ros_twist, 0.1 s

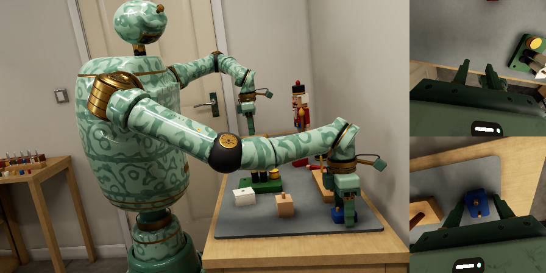R 600 -190 825, -1 1 -100, 6 -100 -1, 68. L 373 248 967, 0 0 -100, -2 -100 0, 37. Base. Camera 425 -958 1255, -19 95 -23, 97 16 -15

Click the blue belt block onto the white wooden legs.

right_twist: {linear: {x: 0.000, y: 0.000, z: 0.000}, angular: {x: 0.00, y: 0.00, z: 0.00}}
right_gripper: {position: 0.028}
left_twist: {linear: {x: 0.000, y: 0.000, z: 0.000}, angular: {x: 0.00, y: 0.00, z: 0.00}}
left_gripper: {position: 0.037}
cmd_vel: {linear: {x: 0.000, y: 0.000}, angular: {z: 0.00}}
